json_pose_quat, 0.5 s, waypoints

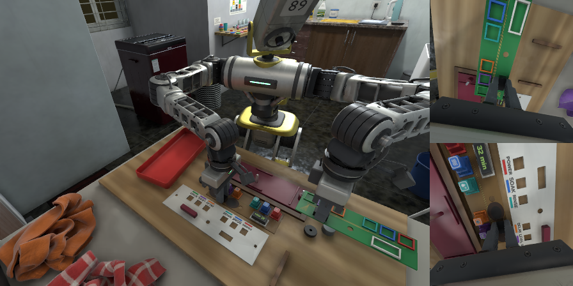R 478 20 36, 0 0 -100, 98 -18 0, 14. L 491 259 121, 1 0 -100, 98 -18 1, 14. Base. Camera 828 184 508, -71 -37 -60, -44 90 -3
{"right": {"position": [0.478, 0.020, 0.036], "rotation": [0.001, -0.768, -0.641, 0.001], "gripper": 0.014}, "left": {"position": [0.491, 0.259, 0.121], "rotation": [0.002, 0.769, 0.639, 0.003], "gripper": 0.014}, "base": [0.000, 0.000, 0.000]}

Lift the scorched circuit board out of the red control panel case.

{"right": {"position": [0.478, 0.019, 0.045], "gripper": 0.024}, "left": {"position": [0.466, 0.208, 0.116], "rotation": [0.001, 0.769, 0.639, 0.003], "gripper": 0.008}}
